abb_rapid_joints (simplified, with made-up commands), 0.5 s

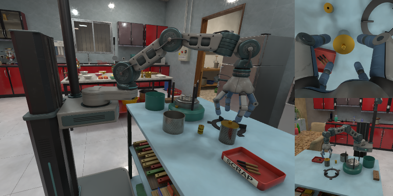R joints 14 25 48 56 -1 76 -9, 617 -356 143, 0 0 -100, 87 -49 0, 92, tips 0 -55 157, 55 0 157, 0 55 157, -56 0 158. Torso joints 579. Base. Camera 72 -758 374, 33 90 -29, 94 -34 2
MoveAbsJ [14.0,24.9,48.2,55.8,-0.9,76.0,-8.7], v10, fine, tool0;
g_MoveTo 91.8;
Set_thumb [0.0,-55.4,157.5];
Set_index [55.2,0.0,157.4];
Set_middle [0.0,55.4,157.5];
Set_ring [-55.6,0.0,157.6];
Set_torso [578.9];
Set_base [0.0,0.0,0.0];

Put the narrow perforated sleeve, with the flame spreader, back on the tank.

MoveAbsJ [10.5,29.3,52.7,58.8,-0.6,68.5,-10.0], v150, fine, tool0;
g_MoveTo 92.3;
Set_thumb [0.0,-56.0,157.3];
Set_index [55.5,0.0,157.4];
Set_middle [0.0,55.7,157.5];
Set_ring [-56.0,0.0,157.7];
Set_base [0.1,0.0,0.0];
